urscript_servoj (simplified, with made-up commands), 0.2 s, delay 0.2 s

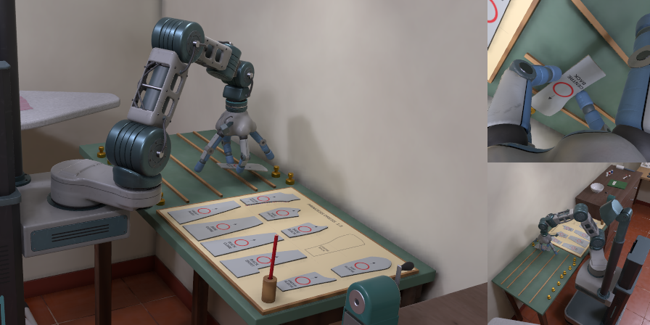R joints 57 -84 23 99 2 55 -61, 520 37 49, 5 0 -100, 6 100 0, 37, tips 0 -27 158, 112 0 148, 0 28 158, -112 0 148. Torso joints 502. Base. Camera -473 -1566 770, 50 79 -35, 86 -51 7
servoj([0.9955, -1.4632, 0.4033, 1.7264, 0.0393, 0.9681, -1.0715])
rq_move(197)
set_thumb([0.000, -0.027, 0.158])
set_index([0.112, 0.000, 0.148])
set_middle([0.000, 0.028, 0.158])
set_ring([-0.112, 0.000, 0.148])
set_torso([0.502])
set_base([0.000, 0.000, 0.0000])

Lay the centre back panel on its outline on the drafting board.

servoj([1.1367, -1.3699, 0.3487, 1.8070, 0.0148, 0.9578, -1.2942])
rq_move(221)
set_thumb([0.000, -0.024, 0.156])
set_middle([0.000, 0.023, 0.156])
set_ring([-0.111, 0.000, 0.148])
set_base([0.000, 0.000, 0.0003])
